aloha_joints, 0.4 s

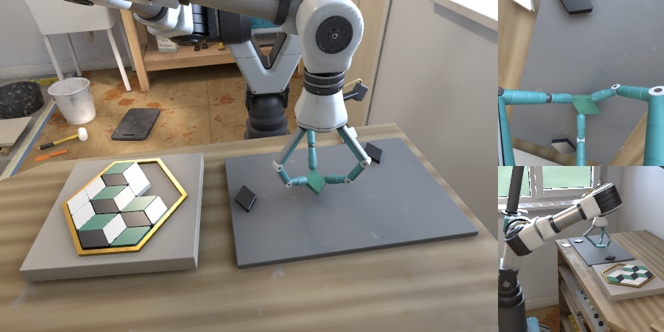R joints 134 20 -105 116 114 -75 91, 526 41 16, 0 0 -100, 100 -4 0, 36, tips 0 -23 166, 22 12 167, -22 12 167. Torso joints 173. Base. Camera 994 -83 458, -77 1 -63, 5 100 -5
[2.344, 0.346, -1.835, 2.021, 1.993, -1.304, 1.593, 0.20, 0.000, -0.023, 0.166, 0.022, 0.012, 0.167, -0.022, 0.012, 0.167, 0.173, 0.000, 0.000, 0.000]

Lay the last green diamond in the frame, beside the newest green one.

[2.439, 0.580, -1.938, 2.150, 2.010, -1.312, 1.798, 0.12, 0.000, -0.016, 0.163, 0.010, 0.006, 0.161, -0.010, 0.006, 0.161, 0.173, 0.000, 0.000, 0.000]
